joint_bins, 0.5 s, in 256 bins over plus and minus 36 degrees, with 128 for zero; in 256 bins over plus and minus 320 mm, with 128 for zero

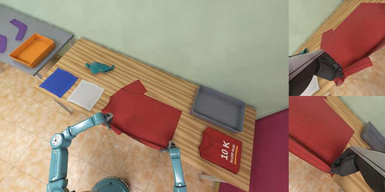R joints 90 36 -72 71 66 -79 32, 647 -252 67, -28 0 -96, 96 2 -28, 0, tips 15 37 126, 22 49 125, 5 50 125. L joints 99 42 -69 85 72 -93 41, 601 255 169, -29 -1 -96, -96 -2 29, 0, tips 16 -39 125, 22 -51 126, 5 -44 123. Torso joints 210. Base. Camera 407 -48 1296, 43 13 -90, 44 -90 8

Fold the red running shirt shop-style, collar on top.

134 111 129 92 134 123 109 0 128 128 128 128 128 128 128 128 128 138 98 127 63 128 128 95 0 128 128 128 128 128 128 128 128 128 128 128 128 128
